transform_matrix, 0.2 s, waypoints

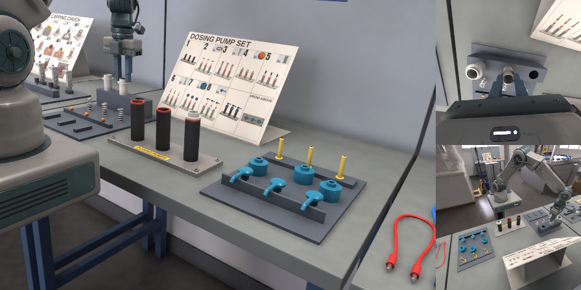R 568 265 112, 0 0 -100, 24 -97 0, 24. Base. Camera -199 -610 339, 78 51 -36, 57 -82 8
matrix: 0.970 0.245 0.004 0.568 0.245 -0.970 -0.003 0.265 0.003 0.004 -1.000 0.112; gripper: 0.024
base: 0.000 0.000 0.000

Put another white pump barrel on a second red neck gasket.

matrix: 0.970 0.245 0.004 0.569 0.245 -0.970 -0.003 0.264 0.004 0.004 -1.000 0.139; gripper: 0.020
